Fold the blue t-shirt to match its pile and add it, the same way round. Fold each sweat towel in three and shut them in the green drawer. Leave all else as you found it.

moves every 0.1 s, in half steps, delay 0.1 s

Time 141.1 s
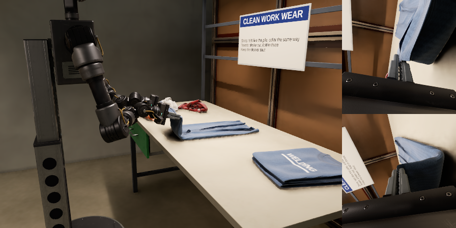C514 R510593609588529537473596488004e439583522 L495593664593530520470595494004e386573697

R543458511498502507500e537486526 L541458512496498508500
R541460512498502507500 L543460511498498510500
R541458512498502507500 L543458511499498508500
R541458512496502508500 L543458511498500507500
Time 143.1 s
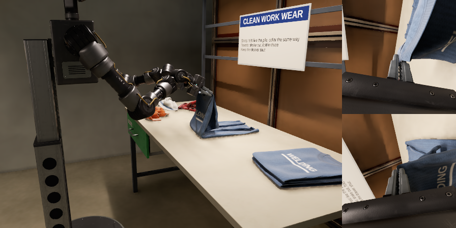C514 R554566622582550530453587483004e465568552 L539567677583551521451586487004e421559689

R539540509 L540536511
R539538509 L539536509
R539538512 L537538511
R536536512 L535534510
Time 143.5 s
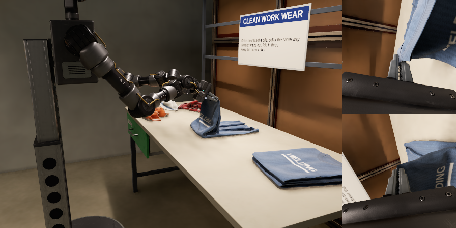C514 R563575624582550530454587483004e464567555 L548575679584551521451586487004e426556686

R524524506 L522522508
hold
L499500498
hold
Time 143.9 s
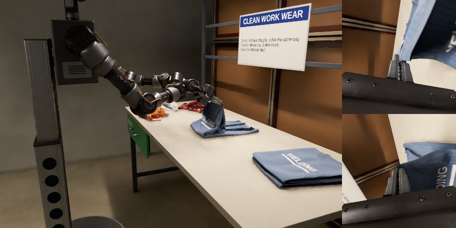C514 R567579625582549530454587483004e466565558 L552579681584551521451586487004e430554683

hold
hold
L501500502
L501500502
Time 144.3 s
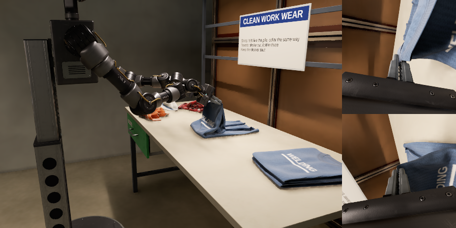C514 R567579625582549530454587483004e466565558 L552579680584551521451586487004e429554683

hold
hold
hold
hold
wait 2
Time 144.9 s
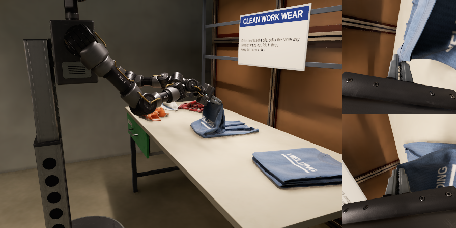C514 R567579625582549530454587483004e466565558 L552579681584551521451586487004e430553683

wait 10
R497500500 L499500498
R496500498 B501500500
R495500497 L496500498 B502500500
R495500497 L493500498 B504500500
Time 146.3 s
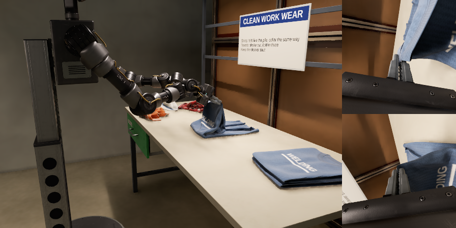C514 R567578625582549530454587483004e466565558 L552578680584550521451586487004e430554683

R492500496 L490500498 B505500500
R490500498 L489500496 B506500500
R488500495 L488500495 B506500500
R485500494 L485500494 B507500500
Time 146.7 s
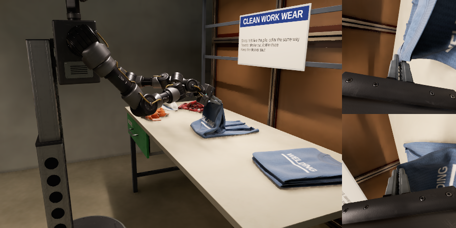C514 R567578625582549530454587483004e467566557 L552579680584551521451586487004e430555685

R484500493 L485500494 B508500500
R482500494 L482500494 B509500500
R481502493 L481500493 B510500500
R478500492 L480500491 B511500500
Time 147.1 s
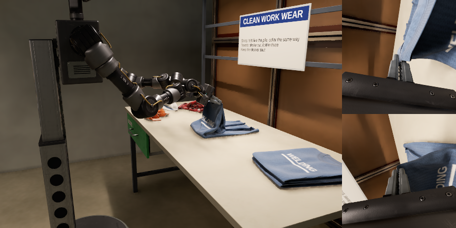C514 R567578625582549530454587483004e468568557 L552579681584551521451586487004e431557687

R478498492e485512494 L478500489 B512500500
R477500491 L477500491 B513500500
R474502490 L475500492 B513500500
R474500490 L474500490 B514500500
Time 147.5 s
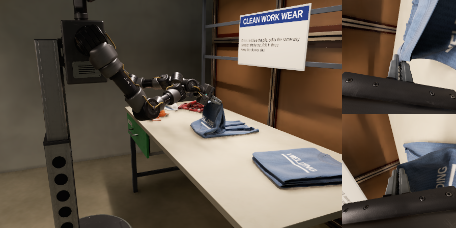C514 R567578625582549530454587483004e470571556 L552578680584551521451586488004e432559690

R473500489 L473500489 B514500500
R471498487 L471498490 B515500500
R470500489 L470502489 B516500500
R470500489 L469502487 B517500500
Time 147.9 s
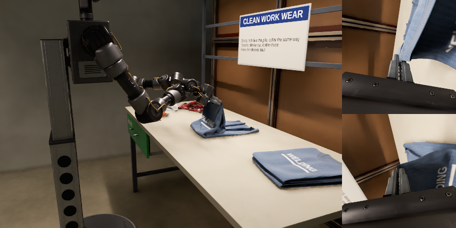C514 R566578625582549530454587483004e473573555 L552578680584550521451586488004e433562694

R470502489 L470500489 B517500500
R469502487 L470500489 B516500500
R467500488 L466500487 B517500500
R466498487 L464498485 B517500500
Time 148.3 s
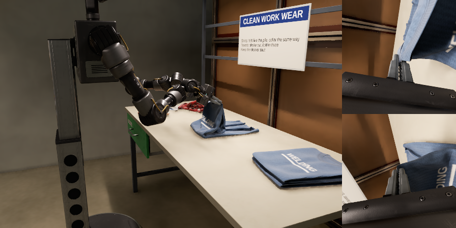C514 R567579625582549530454587483004e477576553 L552579680584551521451586487004e436564699

R467500488 L467500488 B517500500
R469500487 L470502489 B517500500
R467500488 L466500487 B518500501
R467500488 L466500487 B518500501
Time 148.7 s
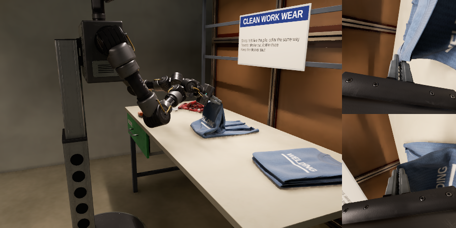C514 R566578625582549530454587483004e482577552 L552579680584550521451586487004e439565704

R467500488 L466500487 B518500500
R466500487 L467500488 B517500500
R469500487 L470500489 B516500500
R469500487 L469498487 B517500500
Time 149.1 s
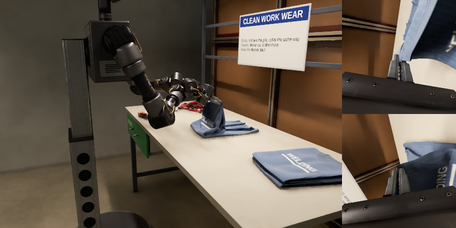C514 R567579625582549530454587483004e487578552 L552579681584551521451586487004e442565710

R469500487 L469498487 B517500500
R471502490 L470500489 B516500500
R473502489 L473500489 B515500500
R473500489 L471500490 B515500500
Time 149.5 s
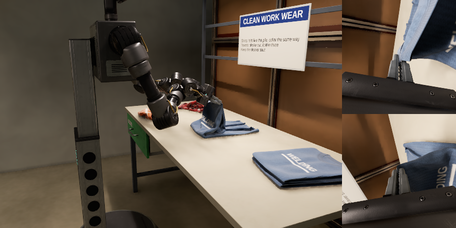C514 R567579625582549530454587483004e492580554 L552578681584550521451586487004e448563716

R473498489 L473500489 B514500500
R474500490 L473500489 B514500500
R475500492 L477500491 B513500500
R477500491 L477500491 B512500500
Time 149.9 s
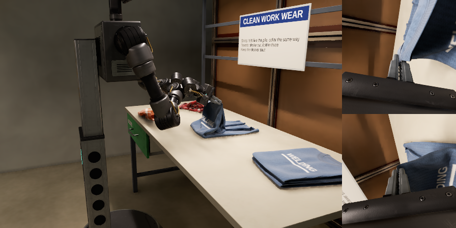C514 R567579625582549530454587483004e494581556 L552578681584550521451586487004e455560721

R478500492 L478500492 B511500500
R480500491 L478500492 B511500500
R481500493 L481500493 B510500500
R484500493 L485500494 B509500500
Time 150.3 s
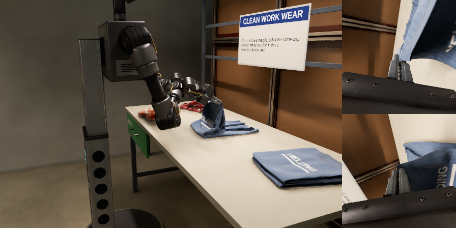C514 R567578625582549530454587483004e495582559 L552578681584550521451586487004e464556725

R485500494 L488500495e523496484 B508500500
R485500494 L488500495e501522470 B507500500
R488500495500502500500 L488500492e477552457 B506500500
R489498496e482504507 L489500496e457568448 B505500500
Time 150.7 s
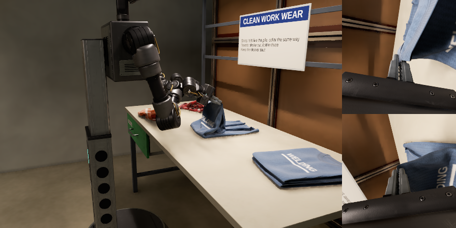C514 R567579625582549530454587483004e495583561 L552578681584551521451586487004e471556723

R492500496e482504507 L492502499e460558455 B504500500
R495500497e487504503 L494502502e474534472
R497500500e491502502 L497500500e488518482 B502500500
Le494508489
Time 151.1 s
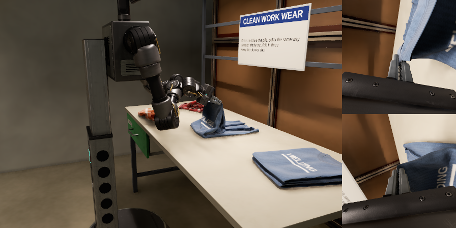C514 R567579625582549530454587483004e493584562 L552579681583551521451586487004e465566715

hold
hold
hold
hold
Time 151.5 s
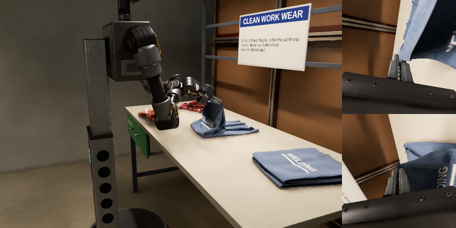C514 R567579625582549529454587483004e493584563 L552579681584551522451586487004e465567714

R515514503498500507500e502498512 L515512503498500507500
R532528507494500515500e505496522 L534526506496500514500e473508515
R541538512493500519500e527490517 L541536512495500519500
R543538514494500521500e542486507 L539538512494502521500
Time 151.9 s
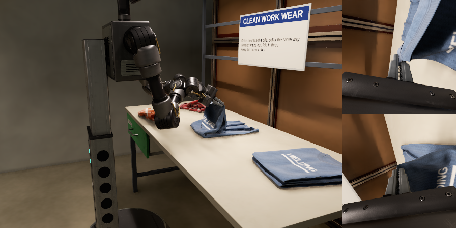C514 R571582626579555528448583481004e494584565 L557582682580556522446583486004e464567716

R542538510494500521500e539486504 L537538511494502521500
R540536508494500521500e528490508 L537540511495500519500
R540538508494500521500 L539540512495500519500
R540538511494500521500 L540540514494500521500
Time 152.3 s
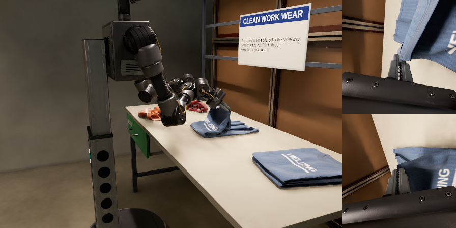C514 R580590629570567525437574477004e501581567 L565590684571568519434574484004e458577701

R541536512493500519500 L540540514494500521500
R540536511493500519500 L540536511495500519500
R540538511494500521500 L540536511495500519500
R540538511495500519500 L540536511495500519500
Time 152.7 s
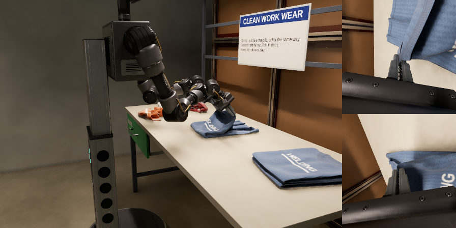C514 R589598631559578521427563474003e503579574 L574598687561578516424563481004e465576688

R540538511494500518500 L540536511494498521500
R540536511493500519500 L540534511495498519500
R540534511493500519500 L540534511495500519500
R539534509493500519500 L537534511494500518500
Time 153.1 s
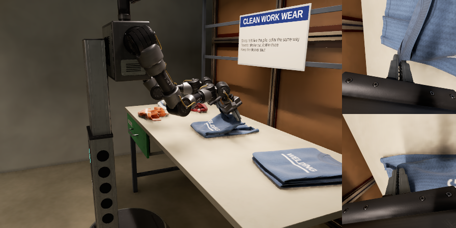C514 R597606633548586517419550471003e508573585 L582606689549586513416550478004e477570683

R526524507496500514500 L526522507495500512500
hold
L498498501501500502500
R496496501
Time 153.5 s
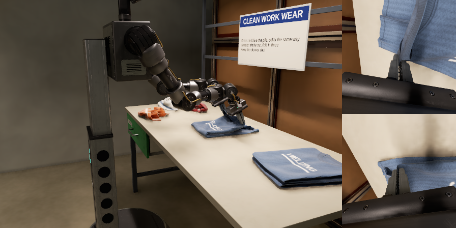C514 R602611635541590514415543470003e514567590 L587610690542590510413543477004e486563681

hold
hold
hold
L500500500
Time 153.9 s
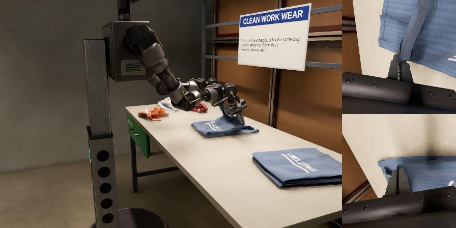C514 R602611635541590514415543470003e514567590 L587610690542590511413543477004e486563681

R500500500
hold
R500500500
hold
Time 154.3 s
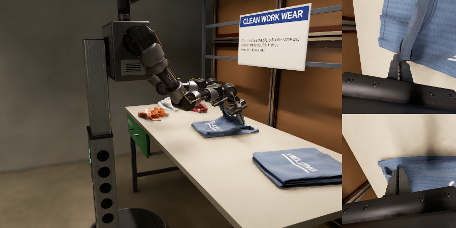C514 R602611635541590514415543470003e514567590 L587610690542590511413544477004e486563681

hold
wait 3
R499500498 L499500498
R496500498 L496500498 B502500500
R493500498 L493500498 B503500500
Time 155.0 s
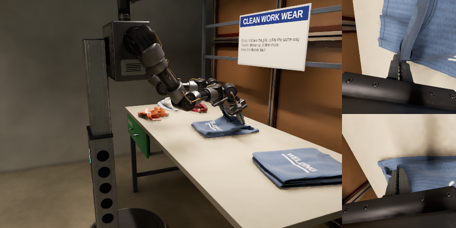C514 R602611635541590514415543470003e514567590 L587610690542590511413544477004e486563681

R493500498 L493500498 B504500500
R492500496 L490502498 B505500500
R488500495 L488500495 B507500500
R485500494 L485500494 B508500500
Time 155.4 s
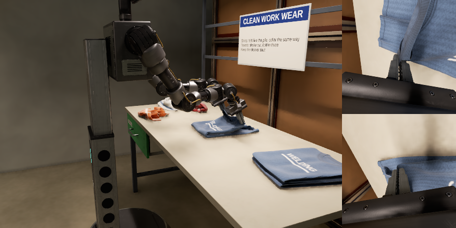C514 R602611635541590514415543470003e514568590 L587610690542590511413544477004e486564682

R484500493 L484500493 B509500500
R482500491 L481500493 B510500500
R480500491 L480502491 B511500500
R475500492 L478500492 B512500500
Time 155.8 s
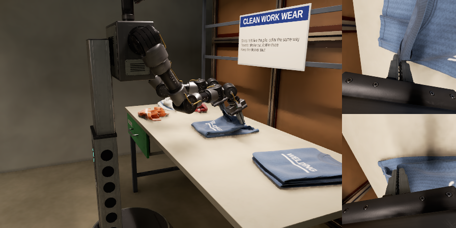C514 R602610635541590514415544470003e516571589 L587610690542590511413544477004e486567683

R475500492 L475500492 B512500500
R477500491 L474500490 B513500500
R473502489 L473500489 B514500500
R471500490 L471502487 B515500500
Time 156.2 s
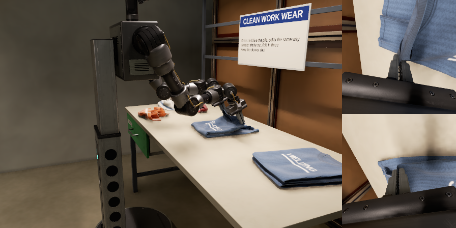C514 R602610635541590514415544470003e518574587 L587610690542590511413544477004e486570685

R470500489 L471502487 B516500500
R470502489 L470500489 B516500500
R469502487 L468500490 B516500500
R469500487 L467500488 B516500500
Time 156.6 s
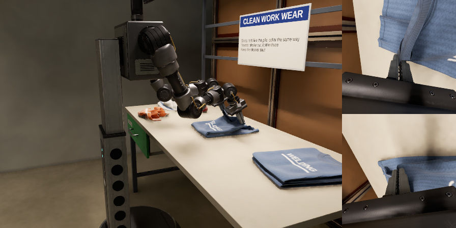C514 R602610635541590514415544470003e522577583 L587610690542590511413544477004e487574688

R467498488 L466500487 B517500500
R467500488 L469500487 B517500500
R469502487 L469502487 B518500500
R469500487 L467502488 B518500500
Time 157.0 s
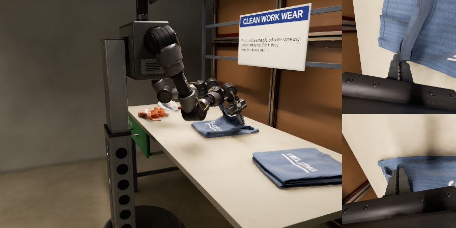C514 R601610635541590514415544470003e527579579 L586610690542590511413544477004e488577691

R467500488e503504469 L467500488 B517500500
R466500487e506504469 L467500488 B517500500
R466500487e507502468 L467498488 B517500500
R469500487e509500464 L469500487 B516500500
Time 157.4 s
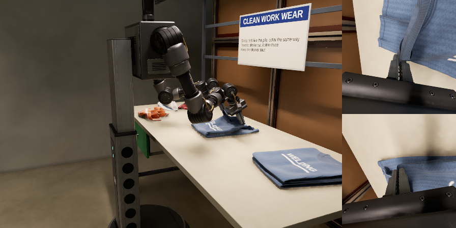C514 R602610635541590515415544470003e535580574 L587610690542590511413544477004e489580696

R471502490e510498465 L471502487 B515500500
R470500489e512498467 L470502489 B515500500
R470500489e513496469 L470500489 B515500500
R474500490e513496471 L474498490 B514500500
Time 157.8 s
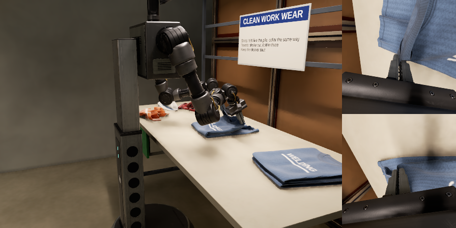C514 R601611635541590514415544470003e543580569 L586610690542590511413544477004e490582700

R475500492e511496473 L477500491 B513500500
R477500491e512494474 L477502491 B512500500
R480498491e511494478 L477500491 B511500500
R481498493e510494481 L478500492 B511500500
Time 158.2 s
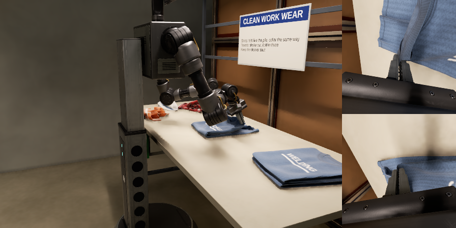C514 R602611635541590514415544470003e551579565 L587610690542590511413544477004e492583704

R482500494e510494481 L482498494 B510500500
R483500496e508494485 L486500496 B508500500
R485500494e507494486 L486500496 B507500500
R488500495e505496491 L488500495 B506500500
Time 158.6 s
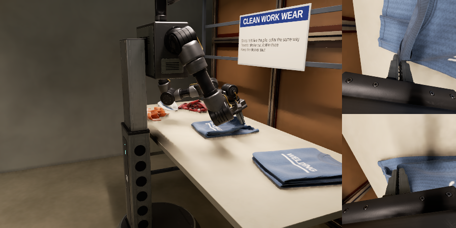C514 R602611635541590514415544470003e558577562 L587610690542590511413544477004e493583708

R489500496e504498492 L489500496 B505500500
R493500498e505496493 L493500498 B503500500
R496498498 L496500498 B502500500
hold
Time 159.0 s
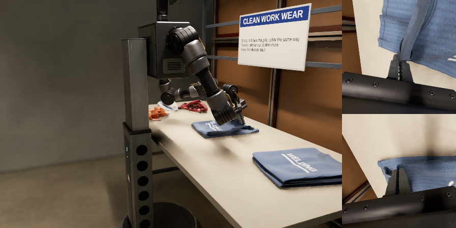C514 R602611635541590514415543470003e561577561 L587610690542590511413543477004e494583709

hold
hold
R508504504496500508500 L508504504498500510500
R519510507494502518500 L518510506496500517500
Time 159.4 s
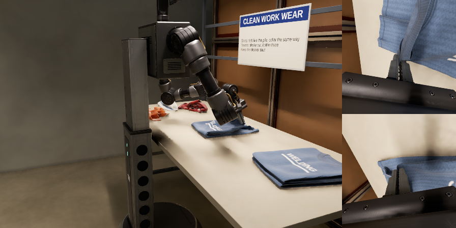C514 R602610635541590514415543470003e561576561 L587610690542590511413544477004e494583709

R523512509494504521500 L522514508494498521500
R525514508494502521500 L523514509495498522500
R522512508492502522500 L520512509495498522500
R520512509492502522500 L521510506495500522500
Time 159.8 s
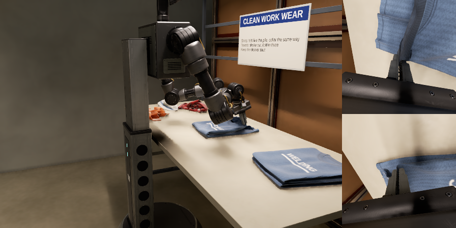C514 R606613636529595510410531469003e558579572 L591612692529595508408530475004e501582700

R522510508493502519500 L520512509494500521500
R523510509493502519500 L522512508494498521500
R522510508494504521500 L522512508495498522500
R523510509494504521500 L522510508495500522500
